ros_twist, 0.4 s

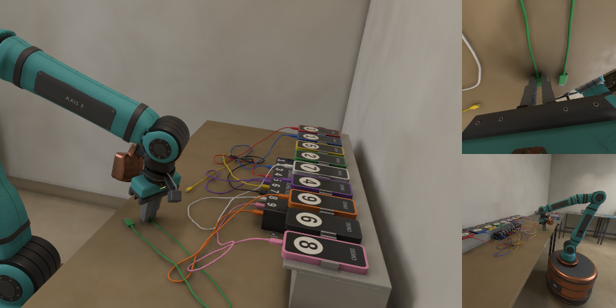R 380 -13 15, -19 18 -97, -70 -72 0, 11. Camera 494 -807 513, 8 92 -37, 99 -5 10

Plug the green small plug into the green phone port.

twist: {linear: {x: -0.001, y: 0.001, z: 0.068}, angular: {x: 0.00, y: 0.01, z: -0.14}}
gripper: {position: 0.000}
